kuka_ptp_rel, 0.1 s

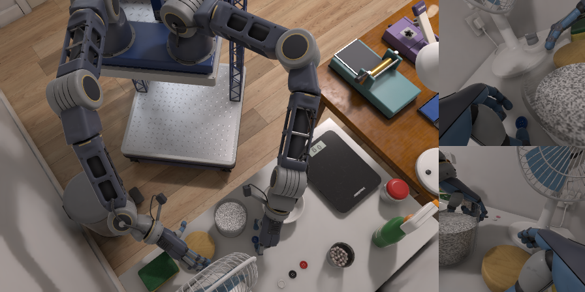R joints -9 74 21 58 -115 -37 110, 815 243 879, -28 59 -76, 76 62 20, 81, tips 13 -26 94, 17 104 94, 3 105 95, -10 105 93. L joints -112 -79 -114 79 -60 29 10, 783 401 871, 3 -31 -95, -99 -12 1, 23, tips 13 -13 92, 14 -60 91, 5 -37 62, -9 -34 55. Torso joints 559. Camera 973 353 1900, -40 -8 -91, -13 99 -3

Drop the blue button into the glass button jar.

L: PTP_REL {A1 -0.05, A2 -0.20, A3 -0.14, A4 -0.06, A5 -0.11, A6 -0.17, A7 -0.03}
L: GRIP(13.3)
L: SET_index({index_x 0.1, index_y -1.4, index_z 0.0})
